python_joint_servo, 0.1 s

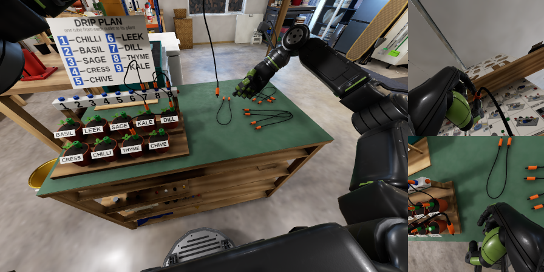R joints 91 55 -72 79 118 -87 75, 512 -218 229, -35 85 -40, 62 -12 -78, 20, tips 17 22 107, 17 71 108, 6 43 74, -10 40 66, -21 39 59. L joints 123 2 -83 63 -5 -48 95, 612 -103 671, 96 -27 0, 0 0 -100, 2, tips 18 -34 107, 18 -57 108, 7 -45 63, -10 -43 56, -22 -42 51. Torso joints 376. Base. Camera 101 -19 493, 65 -14 -74, -21 -98 0
right.servo_j([1.583, 0.958, -1.253, 1.375, 2.055, -1.511, 1.301])
right.gripper.move(0.020)
right.move_thumb(0.017, 0.022, 0.107)
right.move_index(0.017, 0.071, 0.108)
right.move_middle(0.006, 0.043, 0.074)
right.move_ring(-0.010, 0.040, 0.066)
right.move_little(-0.021, 0.039, 0.059)
left.servo_j([2.140, 0.037, -1.448, 1.099, -0.082, -0.838, 1.655])
left.gripper.move(0.002)
left.move_thumb(0.018, -0.034, 0.107)
left.move_index(0.018, -0.057, 0.108)
left.move_middle(0.007, -0.045, 0.063)
left.move_ring(-0.010, -0.043, 0.056)
left.move_little(-0.022, -0.042, 0.051)
torso.move(0.376)
base.move(0.000, 0.000, 0.000)

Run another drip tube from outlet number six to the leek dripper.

right.servo_j([1.583, 0.912, -1.256, 1.285, 2.126, -1.605, 1.354])
right.move_thumb(0.017, 0.022, 0.106)
right.move_index(0.016, 0.072, 0.108)
right.move_middle(0.006, 0.044, 0.075)
left.gripper.move(0.000)
left.move_thumb(0.019, -0.048, 0.100)
left.move_index(0.021, -0.044, 0.100)
left.move_ring(-0.011, -0.043, 0.056)
left.move_little(-0.022, -0.042, 0.050)
